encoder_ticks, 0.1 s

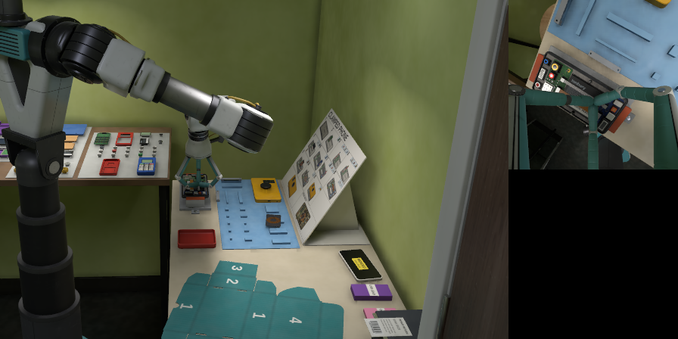R joints 51 50 -73 104 -121 70 14, 481 -142 835, 19 13 -97, -75 -62 -23, 1, tips 0 -7 168, 6 3 168, -6 3 168. Torso joints 461. Base. Camera -912 -1261 1677, 77 50 -39, 56 -82 4
2631,2613,1214,3226,668,2841,2204,1,0,-7,168,6,3,168,-6,3,168,461,0,0,2048

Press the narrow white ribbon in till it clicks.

2621,2639,1214,3249,667,2833,2206,0,0,-6,167,5,3,167,-5,2,167,461,0,0,2048
